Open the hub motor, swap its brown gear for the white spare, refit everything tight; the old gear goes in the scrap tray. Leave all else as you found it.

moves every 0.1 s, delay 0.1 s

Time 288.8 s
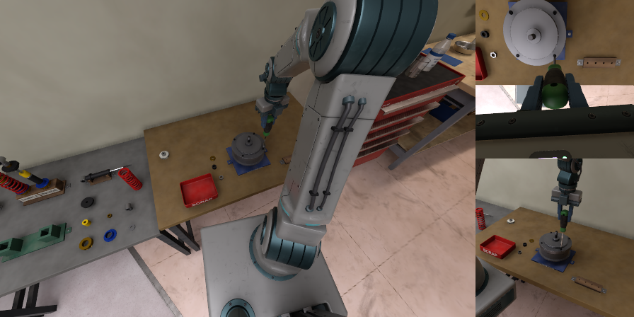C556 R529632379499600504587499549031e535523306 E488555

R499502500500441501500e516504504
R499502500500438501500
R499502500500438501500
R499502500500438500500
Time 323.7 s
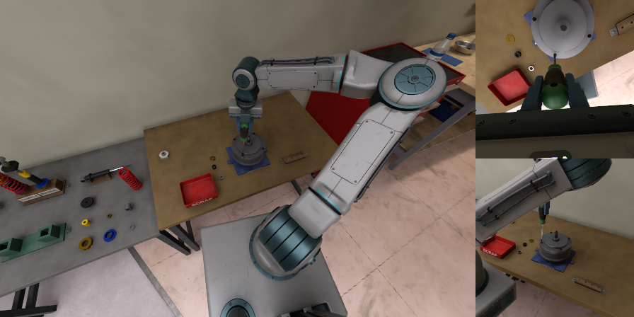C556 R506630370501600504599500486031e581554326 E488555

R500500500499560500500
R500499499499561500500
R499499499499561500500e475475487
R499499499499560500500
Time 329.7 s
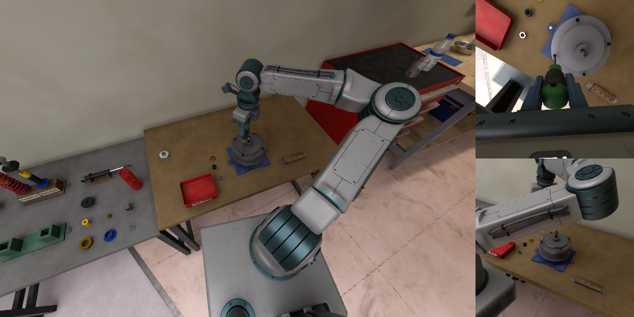C556 R506632370497600502550500587031e589573334 E488555

R500492500499562500500
R500497500499562499500e487466486
R501500500499562499500
R500500499499563500500e483468487
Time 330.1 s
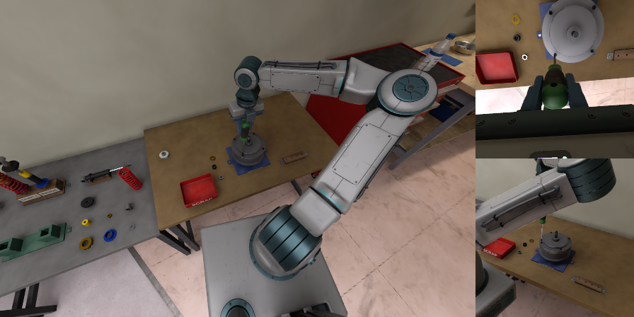C556 R506630370499600503596500526031e585561330 E488555

R500499499500563500500
R500500499500562499500e479470487
R500500500499562499500
R500499500499563500500
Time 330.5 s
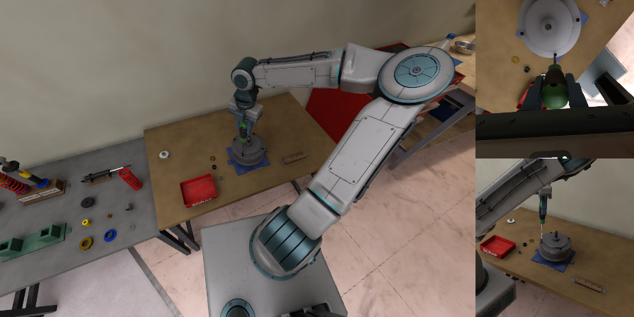C556 R506630370502600503581500441031e577548324 E488555

R500499499499563500500
R499499499500562500500e474477487
R500499500500562500500
R500500500499562500500
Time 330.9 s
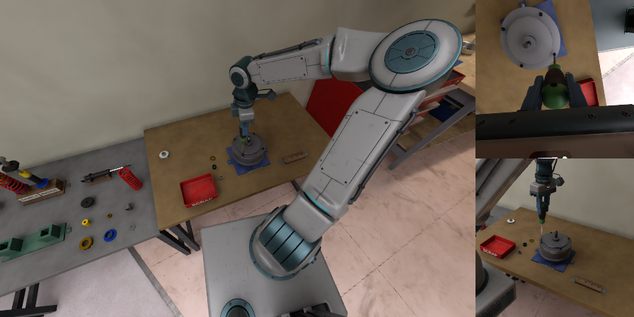C556 R506630369504600500505500400031e566537318 E488555

R500500500499563500500e474483489
R499500500499562500500
R500499499499562500500
R500499499499562500500e478488490
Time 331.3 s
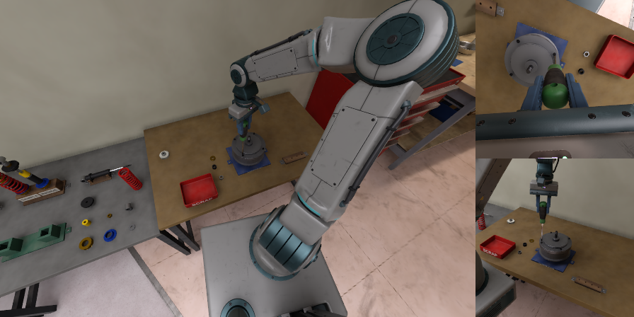C556 R505630369502600497425500434031e556530313 E488555

R499499500499562500500
R499500501499562500500
R499501500499562499500e482493492
R500503499500558499500
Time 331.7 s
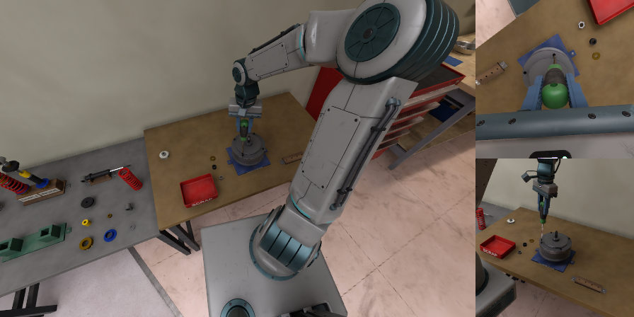C556 R505630369499600496401500517031e546525309 E488555

R501505500500538500500
R500506500500511500500
R500505500500478500500
R500502500500453501500e516507509
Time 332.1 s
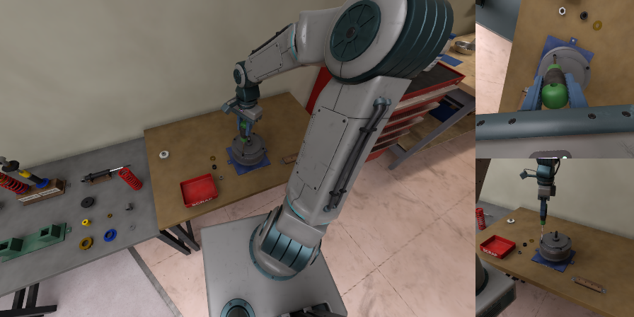C556 R505632369498600497425500566031e542524308 E488555

R501501500500440501500
R500501500500436501500e523510511
R500501500501436501500
R500501500501436501500e525513511
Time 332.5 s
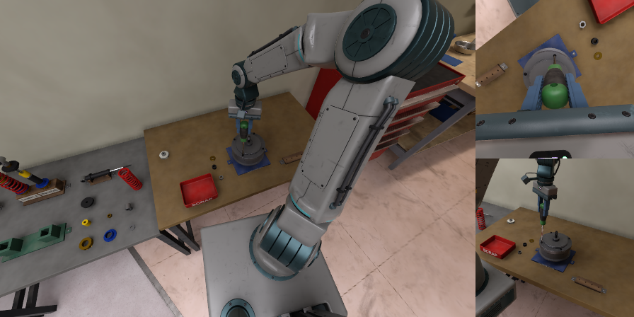C556 R505632369501600496400501496031e548527311 E488555

R500501500500436501500
R500501501500436501500
R500501500500437501500e528518512
R500501500500437502500
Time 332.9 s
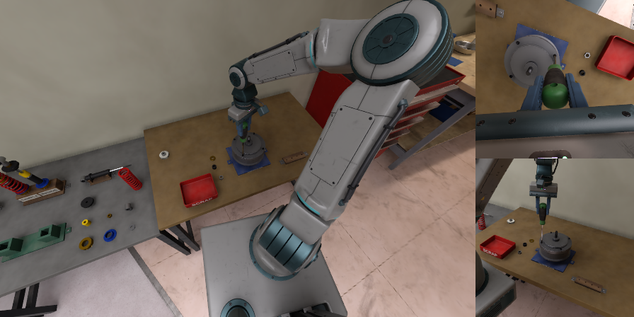C556 R505632369504600498441501420031e557532315 E488555

R501501500500436502500
R501501501500436502500e531525514
R500501501500436501500
R500501501500436501500e530531515
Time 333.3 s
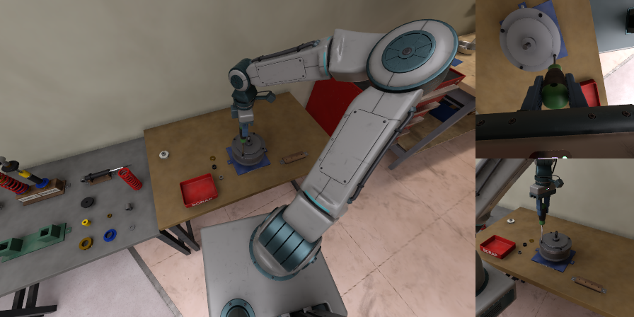C556 R506632370504600501525500403031e569540320 E488555

R500501500500436501500
R501502500500437501500
R501502501500437501500e524534514
R500502501500437501500
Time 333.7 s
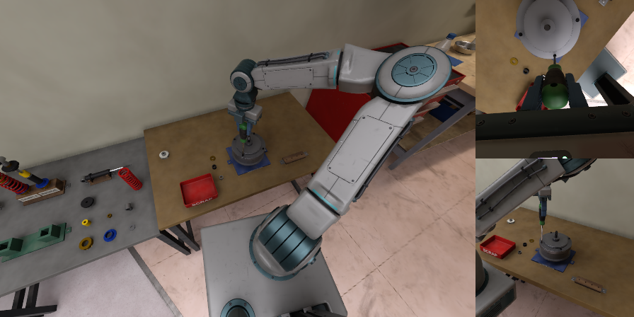C556 R506632370502600504591499460031e579551326 E488555

R500502501500437501500
R500502500500437501500e516535513
R500502500500437501500
R501502501500441501500e511533512
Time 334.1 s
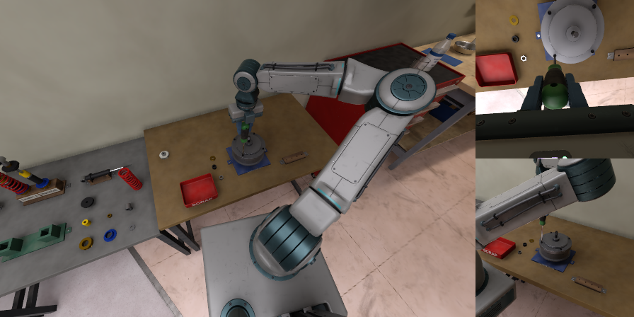C556 R506632370499600504589499546031e586565331 E488555

R501502500500461501500
R501502500
hold
hold
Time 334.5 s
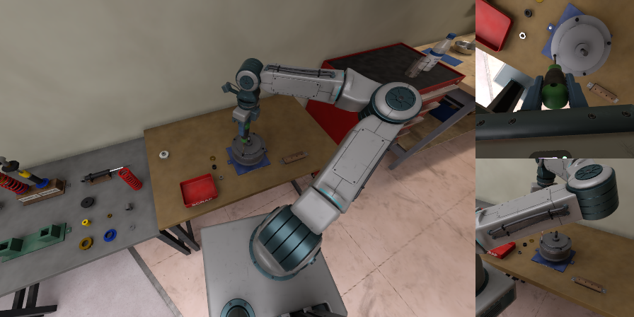C556 R506632370497600502551500586031e589573334 E488555

R500494501500503500506
R497487504500508500500
R490482513500519499500
R482483524499530499500e473481511
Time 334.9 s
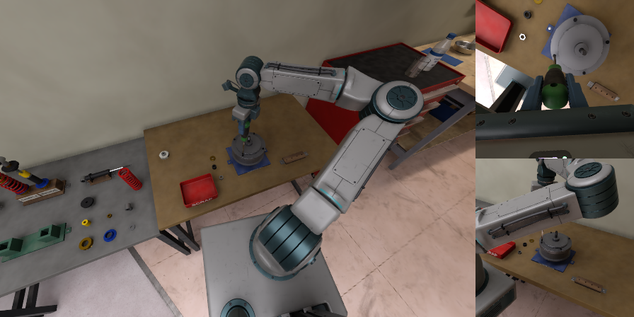C556 R505629371497600502555500583031e588571334 E488555

R474490535499539499500e464484518
R470498541499544499500e458487522
R469505544501546500500e456490522
R469511544504547500500e457494520
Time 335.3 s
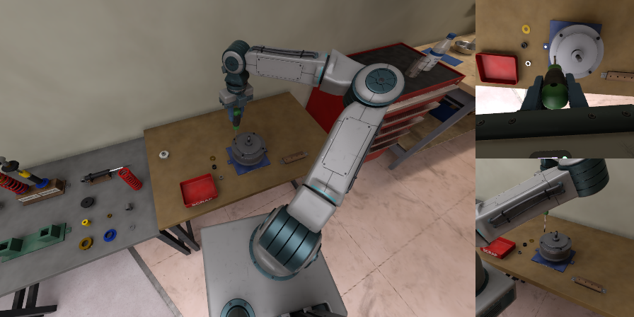C556 R496625383499600502589500545031e574565340 E488555

R470518543507547500500e457497518
R473523542510547499500e455499517
R476528540512547496500e452502517
R479533536512547494500e448508518
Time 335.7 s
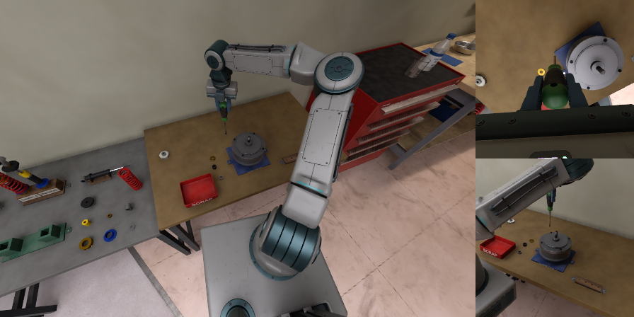C556 R483631401503599510598499480031e556563348 E488555

R482539528511545493500e447515518
R487542521508543493500e450522517
R493540512505538494500e460524514
R498536506503531496500e472523511
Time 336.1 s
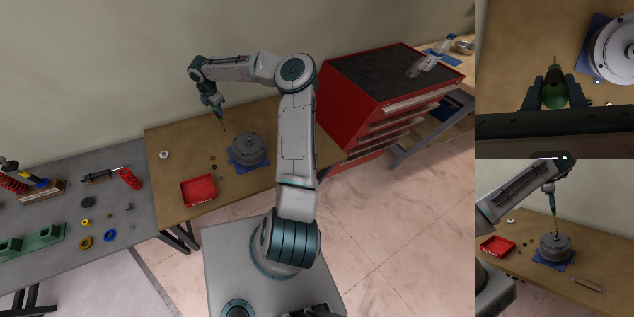C556 R476646413521596517566500424031e534569356 E488555

R500528501502519498500e485518508
R499520499501508500500
R492513496500502500500
R484511492
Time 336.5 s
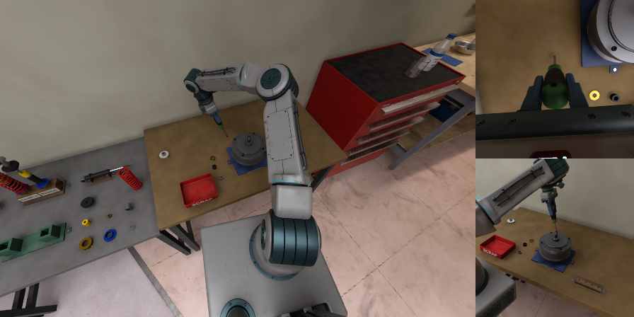C556 R475658415528595513540501408032e527577359 E488555

R475517489499500500500
R472520488
R472522488
R472523488500500500500
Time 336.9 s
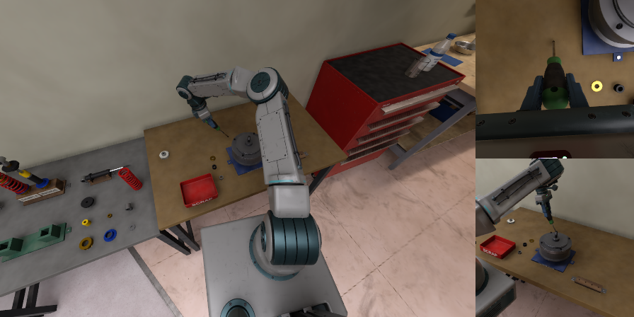C556 R466663411529595513539500408032e519580360 E488555

R474525488500500499500e479520502
R476527489
R479529491
R482531492500499500500
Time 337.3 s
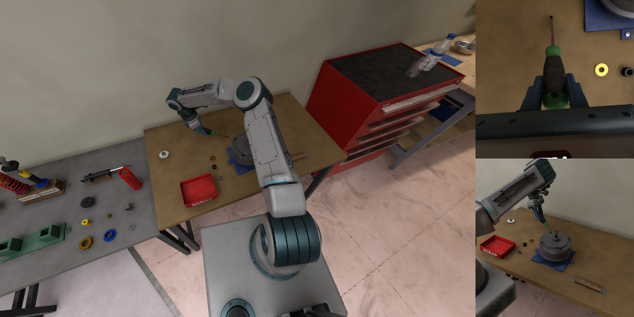C556 R455673407531594513539500408032e510587360 E488555

R485533493
R487533494500500500500
R491530496
R494526497500500500500e493521501
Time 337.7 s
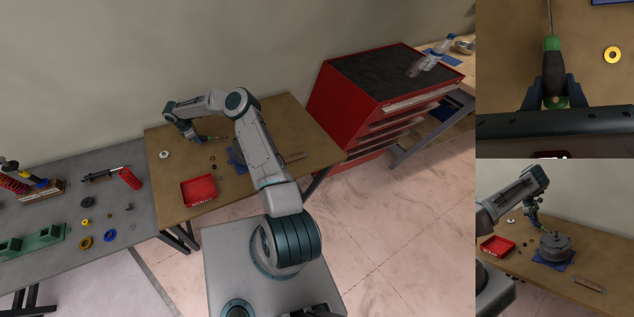C556 R448686404531594513539500408032e501596360 E488555

R497518499e497516501
R499512499e498510501
R500506500e500503500
hold
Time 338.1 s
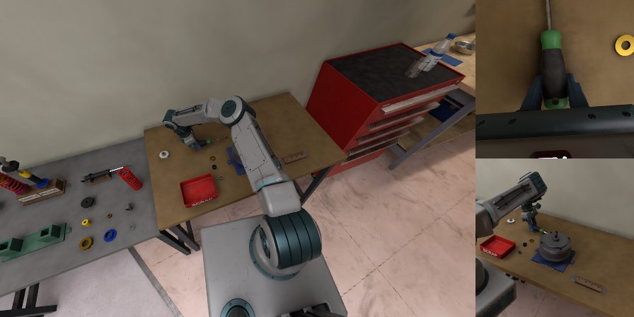C556 R447695403532594513539500408032e499602360 E488555

hold
hold
R500502500500500500510
R500502500500500500509
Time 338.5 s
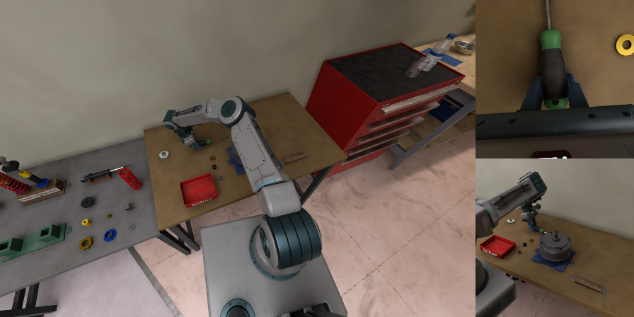C556 R446695403532594514539500408033e499602360 E488555

hold
R500502501
R500498501
R500491501
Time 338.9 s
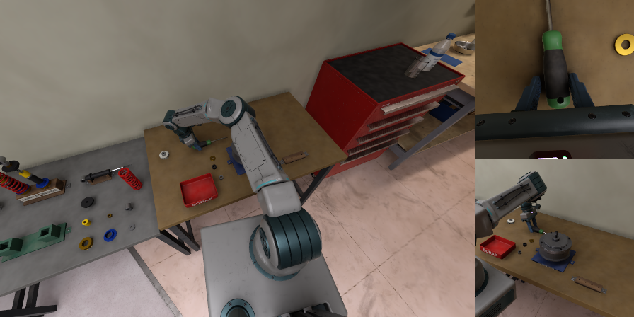C556 R446695403532594514539500408041e499602360 E488555

R501479500499501501500
R502466499500504501500
R510461498499509502500
R522461495498515504500e529472503
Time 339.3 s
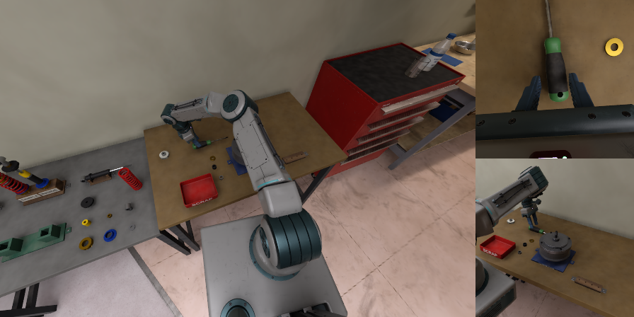C556 R447685403531594513536501407040e501597360 E488555

R534466493498519506500e546471503
R542471491498520509500
R545477490498520511500
R546482490499521513500
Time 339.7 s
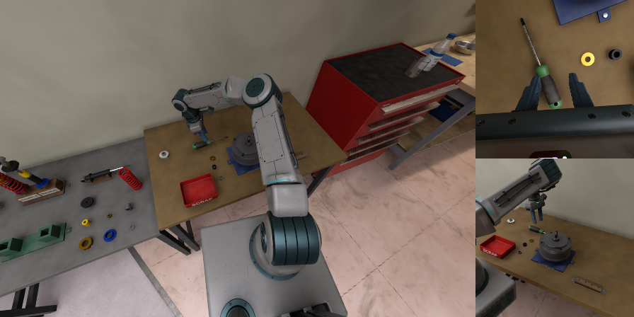C556 R462672400523597503511501401040e517584361 E488555

R547486491500521513500e567477489
R548489491501520512500e564481485
R545492491501519510500e556484483
R540496492501517507500
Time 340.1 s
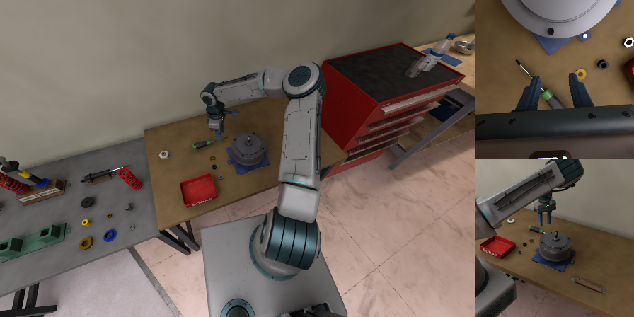C556 R481667396506600500481501402040e544574357 E488555

R533502494500514504500
R525508496500511502500
R515511498500507501500
R506511499
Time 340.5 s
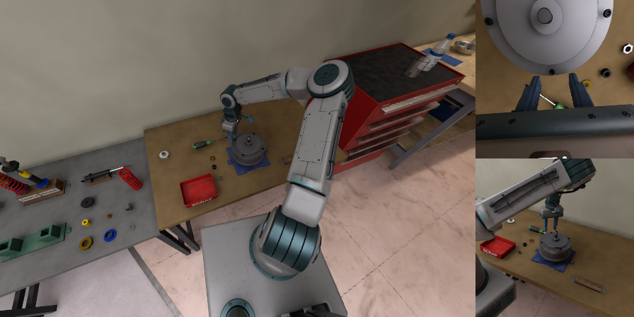C556 R494668394500600500463500407040e558569351 E488555

R501508499
R500504500
hold
R501500500
